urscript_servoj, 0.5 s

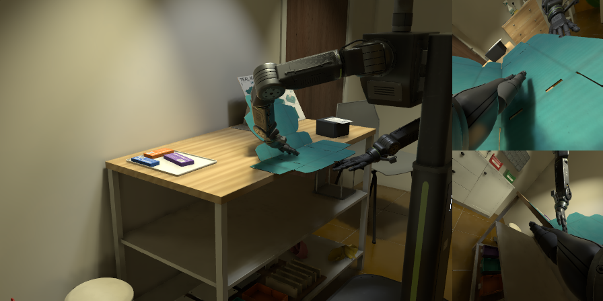R joints -26 41 -46 114 -13 -9 21, 213 -52 724, 22 30 -93, 56 74 37, 24, tips 46 87 62, 23 122 80, 4 126 89, -15 122 82, -33 103 71. L joints 78 39 -124 90 -47 26 103, 430 109 785, -5 -4 -100, 0 100 -4, 27, tips 47 -87 62, 23 -121 81, 4 -132 82, -14 -123 80, -34 -105 70. Torso joints 759. Base. Camera -520 1587 1339, 62 -73 -27, -77 -64 -1
servoj([-0.4469, 0.7209, -0.8103, 1.9980, -0.2314, -0.1598, 0.3649]) # right
rq_move(179) # right
set_thumb([0.046, 0.087, 0.062]) # right
set_index([0.023, 0.122, 0.080]) # right
set_middle([0.004, 0.126, 0.089]) # right
set_ring([-0.015, 0.122, 0.082]) # right
set_little([-0.033, 0.103, 0.071]) # right
servoj([1.3650, 0.6799, -2.1621, 1.5795, -0.8144, 0.4532, 1.8026]) # left
rq_move(171) # left
set_thumb([0.047, -0.087, 0.062]) # left
set_index([0.023, -0.121, 0.081]) # left
set_middle([0.004, -0.132, 0.082]) # left
set_ring([-0.014, -0.123, 0.080]) # left
set_little([-0.034, -0.105, 0.070]) # left
set_torso([0.759])
set_base([0.000, 0.000, 0.0000])

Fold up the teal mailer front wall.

servoj([-0.4422, 0.7230, -0.8124, 1.9975, -0.2277, -0.1598, 0.3669]) # right
rq_move(178) # right
set_thumb([0.047, 0.087, 0.062]) # right
set_middle([0.004, 0.128, 0.086]) # right
servoj([1.3252, 0.6612, -2.1488, 1.5329, -0.8094, 0.4549, 1.7783]) # left
rq_move(210) # left
set_index([0.023, -0.120, 0.081]) # left
set_middle([0.003, -0.129, 0.086]) # left
set_ring([-0.015, -0.122, 0.082]) # left
set_little([-0.034, -0.104, 0.071]) # left
set_base([0.000, 0.000, -0.0003])
